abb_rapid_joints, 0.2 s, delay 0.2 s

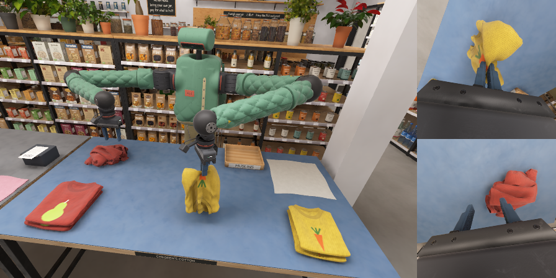R joints 87 79 -88 133 -91 90 -126, 545 -388 182, 0 0 -100, 0 -100 0, 58. L joints 105 36 -106 99 100 -81 -5, 805 124 226, 0 0 -100, -91 -42 0, 6. Torso joints 651. Base. Camera 1408 174 711, -87 -6 -49, -9 99 5
T_ROB_R: MoveAbsJ [87.2,79.0,-87.6,132.8,-91.1,89.8,-126.3], vmax, fine, tool0;
T_ROB_R: g_MoveTo 58.1;
T_ROB_L: MoveAbsJ [105.0,36.5,-106.1,98.8,100.4,-81.0,-5.4], vmax, fine, tool0;
T_ROB_L: g_MoveTo 6.3;
Set_torso [651.2];
Set_base [0.0,0.0,0.0];

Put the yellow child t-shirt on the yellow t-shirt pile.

T_ROB_R: MoveAbsJ [87.1,79.0,-87.7,132.7,-91.2,89.7,-126.4], vmax, fine, tool0;
T_ROB_L: MoveAbsJ [106.4,39.1,-107.2,100.6,100.8,-81.0,2.5], vmax, fine, tool0;
T_ROB_L: g_MoveTo 5.2;
Set_base [-0.1,0.0,0.0];
